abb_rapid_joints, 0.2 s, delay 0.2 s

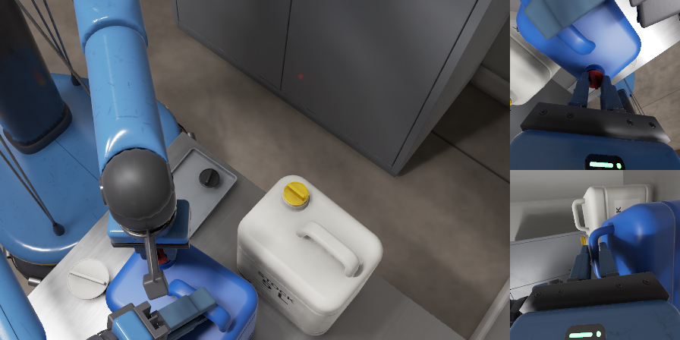R joints 14 45 38 71 -90 165, 696 -154 245, 19 93 -32, 6 -33 -94, 19. L joints -34 53 51 0 -103 166, 599 -137 244, 0 0 -100, -74 -67 0, 24. Torso joints 758. Camera 867 -272 1135, -26 32 -91, 73 68 3
T_ROB_R: MoveAbsJ [14.2,44.8,38.1,71.4,-90.3,165.4], vmax, fine, tool0;
T_ROB_R: g_MoveTo 19.2;
T_ROB_L: MoveAbsJ [-34.2,52.5,50.6,0.0,-103.3,166.3], vmax, fine, tool0;
T_ROB_L: g_MoveTo 24.2;
Set_torso [758.4];

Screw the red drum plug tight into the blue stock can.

T_ROB_R: MoveAbsJ [14.2,44.7,38.2,70.9,-90.0,165.4], vmax, fine, tool0;
T_ROB_R: g_MoveTo 13.4;
T_ROB_L: MoveAbsJ [-34.2,52.6,50.6,0.0,-103.3,168.4], vmax, fine, tool0;
T_ROB_L: g_MoveTo 0.2;
